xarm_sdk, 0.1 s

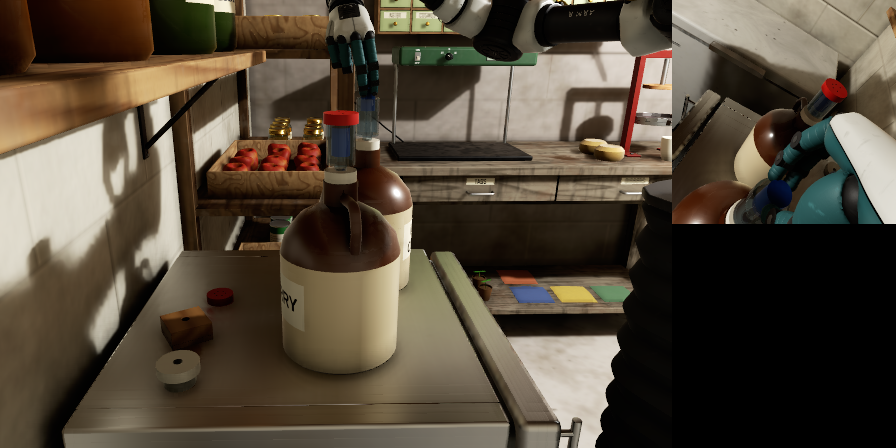R 347 -496 346, -12 12 -99, 43 90 5, 18, tips 16 30 124, 23 63 125, 6 63 125, -10 43 56, -22 42 51. Base. Camera 772 291 415, -40 -86 -32, -91 42 0
arm.set_servo_cartesian([346.6, -496.5, 345.6, 176.8, -9.0, 154.8])
arm.set_gripper_position(156)
arm.move_thumb(15.5, 30.4, 123.9)
arm.move_index(23.5, 63.0, 125.0)
arm.move_middle(6.1, 63.2, 125.1)
arm.move_ring(-10.2, 43.0, 55.8)
arm.move_little(-22.1, 42.1, 50.5)
base.move(0.0, 0.0, 0.0)

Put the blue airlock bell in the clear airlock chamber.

arm.set_servo_cartesian([346.8, -496.5, 345.6, 176.8, -9.0, 154.8])
arm.set_gripper_position(189)
arm.move_thumb(14.6, 27.5, 123.9)
arm.move_index(23.5, 66.0, 125.0)
arm.move_middle(6.0, 66.2, 125.1)
arm.move_ring(-10.6, 42.5, 55.6)
arm.move_little(-21.4, 41.3, 50.9)
base.move(0.0, -0.1, 0.0)
